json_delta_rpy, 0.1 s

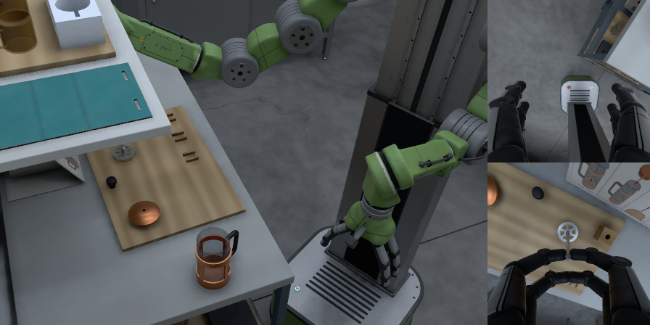R 463 -556 997, 1 -1 -100, 0 -100 1, 1, tips 19 -9 129, 18 8 130, -18 5 129, -18 -5 129. L 435 145 987, 1 -2 -100, -2 -100 2, 126, tips 18 74 147, 18 -74 147, -18 -74 147, -18 74 147. Base. Camera 1134 372 1901, -57 -44 -69, -65 76 4

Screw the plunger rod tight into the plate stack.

{"right": {"grip": 0.00}}
